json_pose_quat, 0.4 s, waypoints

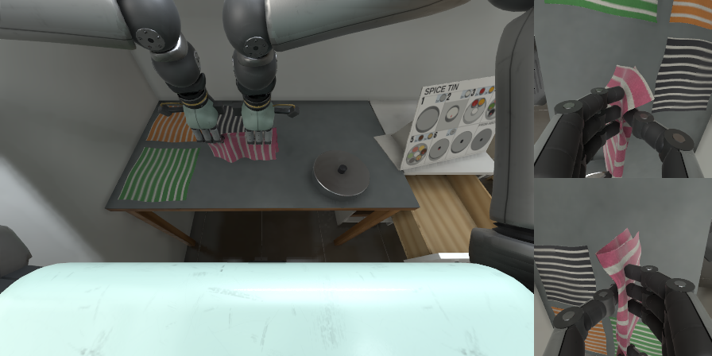R 512 25 993, 27 0 -96, -96 -1 -27, 0, tips 0 -7 144, 23 10 147, 0 10 146, -23 10 147. L 517 162 990, 24 0 -97, 97 1 24, 0, tips 0 9 144, 23 -8 147, 0 -9 146, -23 -8 147. Base. Head 0 58. Camera 124 4 1374, 53 0 -85, 0 -100 0
{"right": {"position": [0.512, 0.025, 0.993], "rotation": [0.097, -0.704, 0.697, -0.097], "gripper": 0.000, "thumb": [0.000, -0.007, 0.144], "index": [0.023, 0.010, 0.147], "middle": [0.000, 0.010, 0.146], "ring": [-0.023, 0.010, 0.147]}, "left": {"position": [0.517, 0.162, 0.990], "rotation": [0.086, 0.699, 0.704, 0.089], "gripper": 0.000, "thumb": [0.000, 0.009, 0.144], "index": [0.023, -0.008, 0.147], "middle": [0.000, -0.009, 0.146], "ring": [-0.023, -0.008, 0.147]}, "base": [0.000, 0.000, 0.000], "head": [0.000, 1.012]}

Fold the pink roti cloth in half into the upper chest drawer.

{"right": {"position": [0.512, 0.024, 0.993], "rotation": [0.097, -0.704, 0.697, -0.096], "thumb": [0.000, -0.001, 0.142], "middle": [0.000, 0.003, 0.143]}, "left": {"position": [0.516, 0.161, 0.990], "rotation": [0.085, 0.699, 0.704, 0.089], "thumb": [0.000, 0.006, 0.144], "middle": [0.000, -0.002, 0.143]}, "base": [-0.008, -0.077, 0.002], "head": [0.002, 1.012]}
